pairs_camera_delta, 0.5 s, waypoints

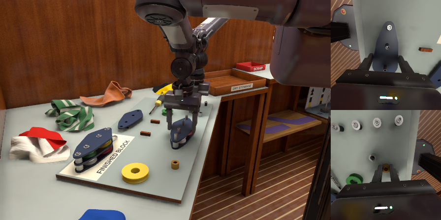R 121 -1 1038, 0 93 37, 96 10 -26, 20. L 55 59 840, 0 93 37, -96 -11 27, 72. Base. Camera 416, 0 -93 -37

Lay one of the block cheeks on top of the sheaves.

R: position x=+0 y=+0 z=+0 rotation rx=+0.2 ry=+0.2 rz=+0.4 grip=-9 | L: position x=+0 y=+3 z=+1 rotation rx=-0.5 ry=+0.0 rz=+0.0 grip=+14 | base forward=+0 left=+0 turn_left=+0.0
